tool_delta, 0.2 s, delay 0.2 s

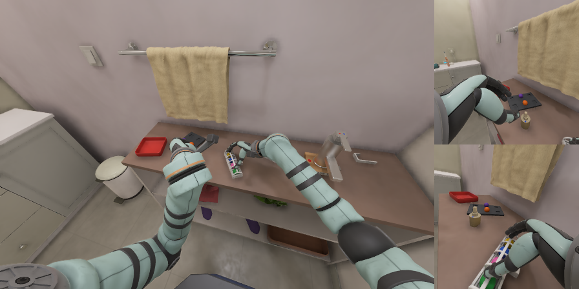R 38 472 395, -55 83 -10, -29 -8 95, 76, tips 16 -6 104, 18 82 105, 4 83 105. L -102 327 328, 25 70 67, 86 16 -48, 30, tips 12 -18 104, 18 -60 105, 3 -60 105. Base. Camera 522, -4 70 71, 100 6 0

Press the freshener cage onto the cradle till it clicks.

R498502501500499500483t484506499i500499500m494499502 L501499503500500500499t500500500i500501500m500500500 B500500500
